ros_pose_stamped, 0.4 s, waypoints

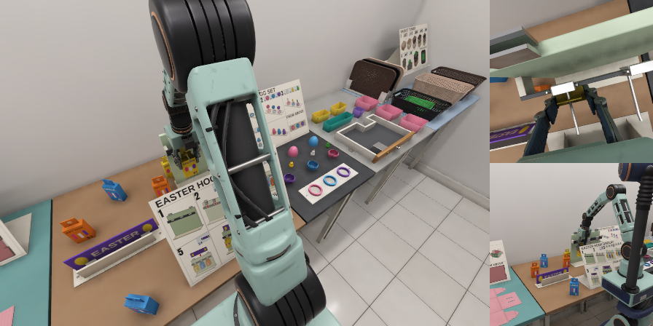R 574 -39 164, 23 1 -97, 0 -100 0, 54. Base. Camera -11 90 694, 60 -40 -70, -55 -83 0
pose: {position: {x: 0.5736, y: -0.0385, z: 0.1645}, orientation: {x: -0.993, y: -0.002, z: -0.115, w: 0.003}}
gripper: {position: 0.0543}
base: {forward: 0.0000, left: 0.0000, turn_left: 0.000}

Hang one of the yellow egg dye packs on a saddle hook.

pose: {position: {x: 0.5731, y: -0.0387, z: 0.1648}, orientation: {x: -0.993, y: -0.002, z: -0.116, w: -0.001}}
gripper: {position: 0.0775}
base: {forward: 0.0000, left: -0.0002, turn_left: 0.000}
